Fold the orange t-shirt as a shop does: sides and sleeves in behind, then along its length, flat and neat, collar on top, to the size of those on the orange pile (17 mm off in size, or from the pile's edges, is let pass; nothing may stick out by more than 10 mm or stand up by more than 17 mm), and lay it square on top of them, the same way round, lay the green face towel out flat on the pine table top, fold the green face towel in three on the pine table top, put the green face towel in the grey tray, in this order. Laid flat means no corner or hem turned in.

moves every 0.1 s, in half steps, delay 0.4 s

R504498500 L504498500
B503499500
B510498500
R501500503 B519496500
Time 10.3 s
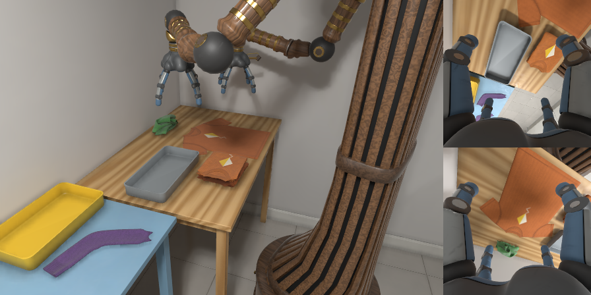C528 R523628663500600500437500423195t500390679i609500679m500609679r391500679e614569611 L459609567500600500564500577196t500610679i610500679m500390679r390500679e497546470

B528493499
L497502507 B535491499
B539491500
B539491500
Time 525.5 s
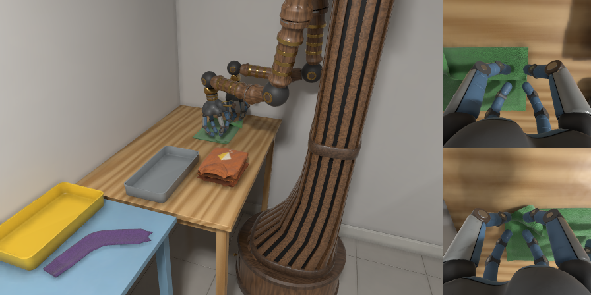C528 R528682689510599496410508457044t500468679i532500679m500532679r468500679e621608662 L500683638515599494541488410046t500533679i532500679m500468678r468500679e559605565

R500496496503500504500t500498500i502500500m500503500r497500500 L497496496t500502500i502500500m500498500r498500500
R498492495505500504500t500492500i508500500m500508500r492500500 L495492497501500503500
R498488495506500505500t500487500i513500500m500514500r487500500 L494490499503500504500
R498488495508500506500t500484500i517500500m500517500r483500500 L493490501503500504500
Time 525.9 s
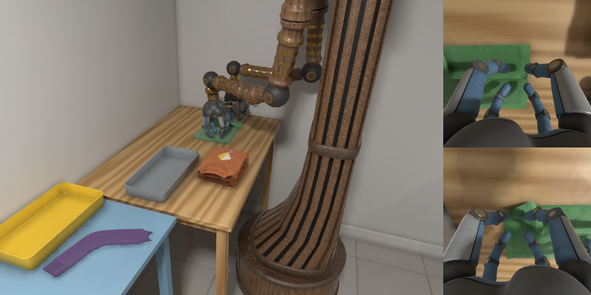C528 R526682689509600497410506457051t500464679i536500679m500535679r465500679e620608662 L499684639513599495541490409052t500535679i536500679m500464678r464500679e559606564

R496488494510500507500t500483500i518500500m500518500r482500500 L489488499502498505500
R495486493512500508500t500483500i518500500m500518500r482500500 L488488501502498505500
R493486492512500508500t500484500i517500500m500517500r483500500 L488488501502500505500
R494486490512498508500i511500500r489500500 L488486501504500506500
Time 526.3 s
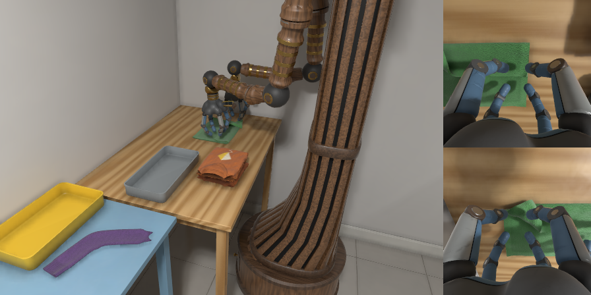C528 R526681689506600500410505457066t500457679i542500679m500542679r458500679e623607662 L498683639511599496541492409055t500537679i537500679m500463679r463500679e559606564

R492488489513500511500 L486488502503500508500e505500504
R492490489513500511500 L484490501503500508500
R491490491515500510500 L486492502504500506500
R490492489515500510500 L484494501502500505500
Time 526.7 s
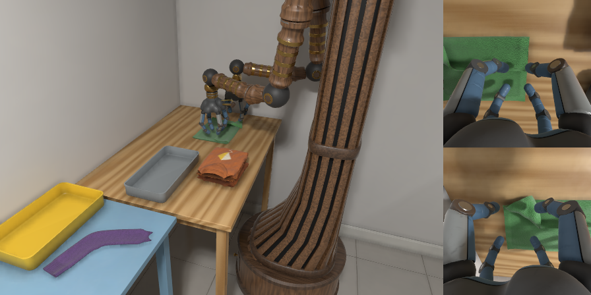C528 R524678688500600508409504458109t500435679i564500679m500564679r436500679e627606664 L495680640508600497542494410056t500537679i538500679m500462679r463500679e559606564

R488496488514500509500 L481496502502500505500
R486498487512500508500 L481498502
R485500484510498507500 L481500502
R484500483509498504500e491500505 L479498501
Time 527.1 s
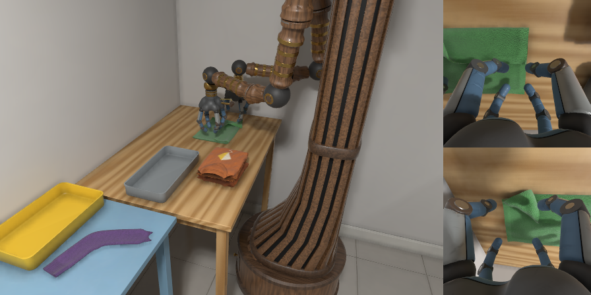C528 R522676687494598517409501458120t500430679i569500679m500570679r431500679e631605665 L492678641503600499543498410056t500537679i538500679m500462679r463500679e559606563

R481500484509500504500e488502503 L479498503
R481500484509500504500 L480500504
R485500486509500504500 L481500502
R488500488509500504500 L480498504
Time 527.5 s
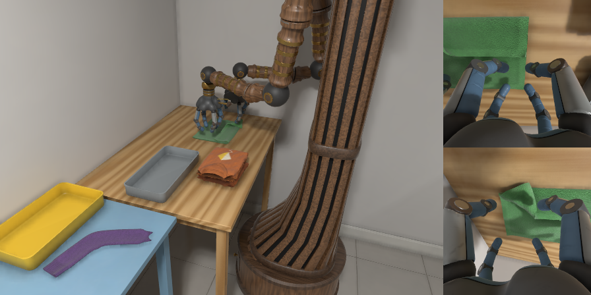C528 R519676685487595527409500457120t500430679i569500679m500570679r431500679e632605666 L487678642501600500543500410056t500537679i538500679m500462679r463500679e559605566

R494502490507500503500 L481500502
R496502494507500503500 L481500502
R497504496 L483500503
R499508497 L483500503
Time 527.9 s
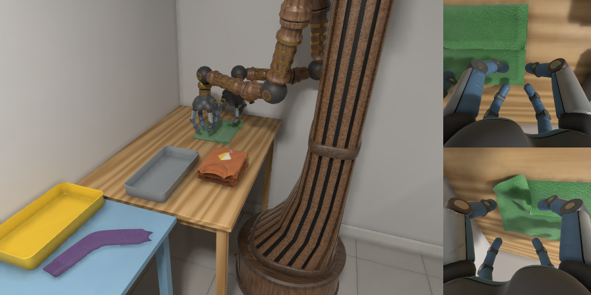C528 R514676682484593534409500457120t500430679i569500679m500570679r431500679e629605666 L482678643501600500543500410056t500537679i538500679m500462679r463500679e557604570

R501510498 L484502501
R503510499 L484502501
R503512499 L486500502
R503512499 L488500501
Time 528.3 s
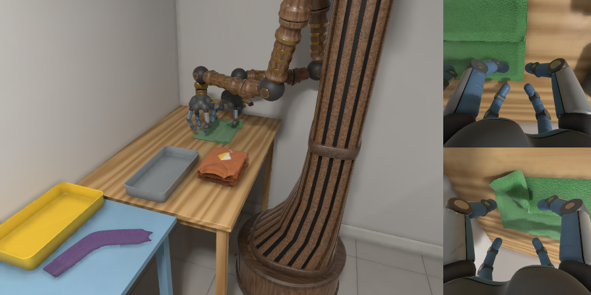C528 R513676681482591538410500457120t500430679i569500679m500570679r431500679e628606666 L478679644501600500543500410056t500537679i538500679m500462679r463500679e555602574

R500510500 L491502500
R500508500 L493500501
L496498500
hold
